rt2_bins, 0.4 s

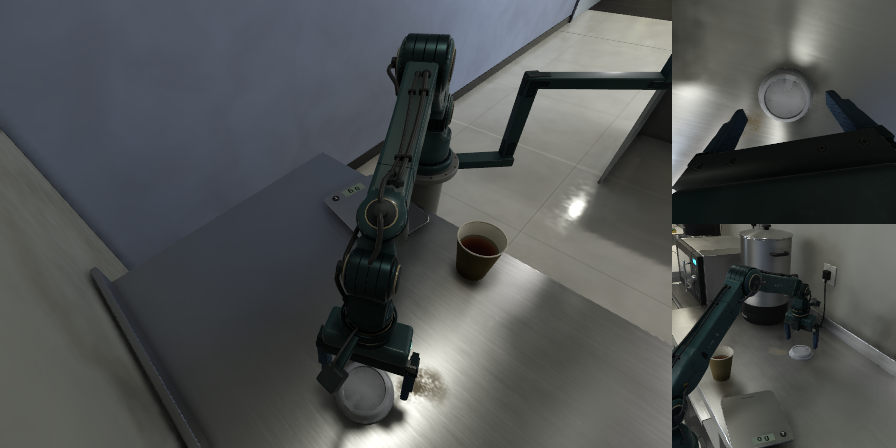R 591 -196 63, 17 -5 -98, -31 -95 0, 110. Camera 768 -198 589, -68 -6 -73, -1 100 -7

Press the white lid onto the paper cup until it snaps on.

0 128 128 102 128 128 128 39
